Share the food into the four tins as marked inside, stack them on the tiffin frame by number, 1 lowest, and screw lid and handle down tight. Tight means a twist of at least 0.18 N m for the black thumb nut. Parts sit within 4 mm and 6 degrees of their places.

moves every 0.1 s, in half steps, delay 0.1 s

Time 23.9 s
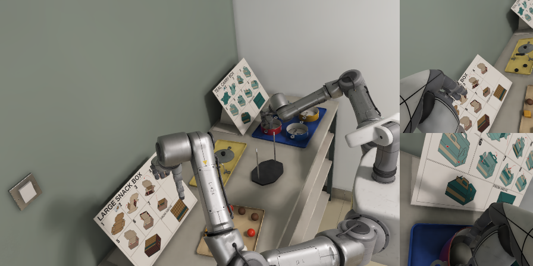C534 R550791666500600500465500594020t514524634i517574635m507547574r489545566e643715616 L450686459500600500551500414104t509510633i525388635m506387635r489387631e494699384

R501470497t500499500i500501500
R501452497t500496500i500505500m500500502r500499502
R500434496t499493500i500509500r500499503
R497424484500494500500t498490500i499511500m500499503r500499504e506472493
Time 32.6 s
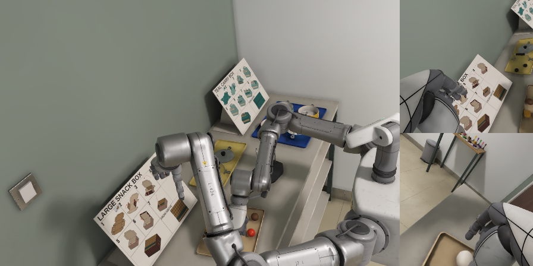C534 R495782474500600500458500409038t512513634i516588635m507547581r490543571e551716571 L450687458500600501551500414104t509510633i525388635m506387635r489387631e494698384

R482488499500514500500
R484494498500522500500
R487500499500528500500
R487500499501528502500
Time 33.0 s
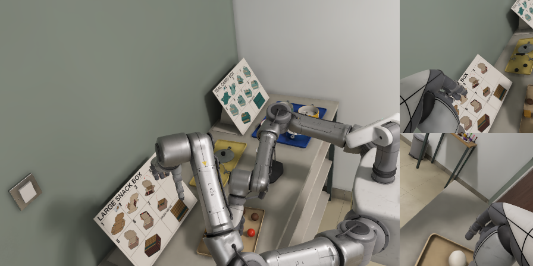C534 R491780474501600500447500415038t512513634i516588635m507547581r490543571e551714569 L450687458500600501551500414104t509510633i525388635m506387635r489387631e494698384

R487504499501522502500
R487508499501514502500
R492508501
hold
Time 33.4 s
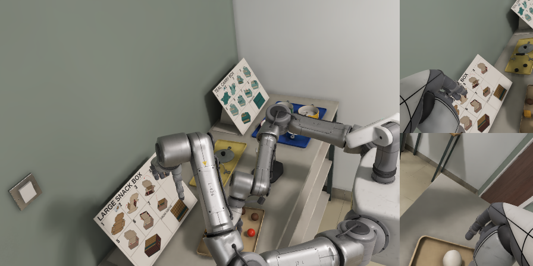C534 R487782474500600501436501423038t512513634i516588635m507547581r490543571e550715567 L450687458500600501551500414104t509510633i525388635m507387635r489387631e494698384

R503498501
hold
hold
hold
R503520501t500503500i500497500
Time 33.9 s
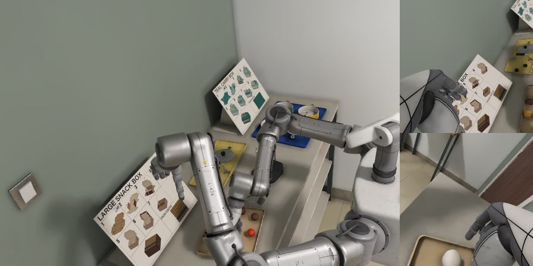C534 R487782474500600501436500423038t512513634i516588635m507547581r490543571e550715567 L450687458500600501551500414104t509510633i525388635m506387635r489387631e494698384

R502540499t501506500i500494500
R502550499t501509500i500491500
R503544501498500501500t501509500i500489500e495530498
R503526501t501508500i500489500e497516499
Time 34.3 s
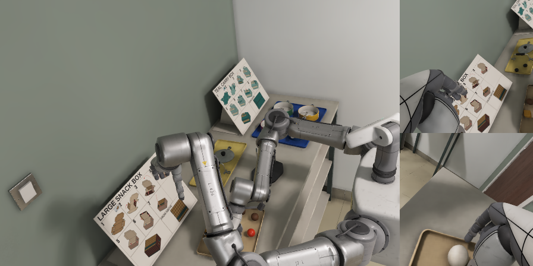C534 R487790474500600501436501423027t514520634i516580635m507547581r490543571e549720567 L450687458500600501551500414104t509510633i525388635m507387635r489387631e494698384

Rt501508500i500495500e500506500
Rt501503500 Le501498502
Rt500501499i501496499m500500499r500500499
Ri501495499m500500497r500500497
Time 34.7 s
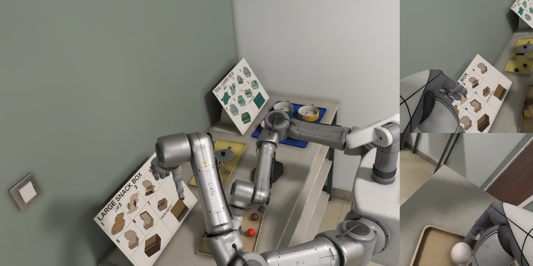C534 R487792474500600500436500423020t514525634i516575636m507547580r490543571e549722567 L450687458500600500551500414104t509510633i525388635m506387635r489387631e494698384

Rt500503499i500493499m500500496
Rr500500497
Rt500505500i500496500m500500497r500501498
Rm500500497r500501498
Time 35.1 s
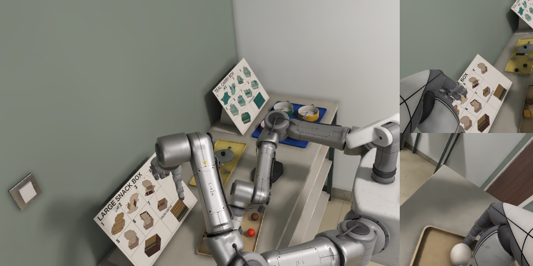C534 R487792474500600500436500423020t514524634i516572636m507547576r490544567e549722567 L450687458500600501551500414104t509510633i525388635m506387635r489387631e494698384

hold
hold
hold
R504474500
R504448505
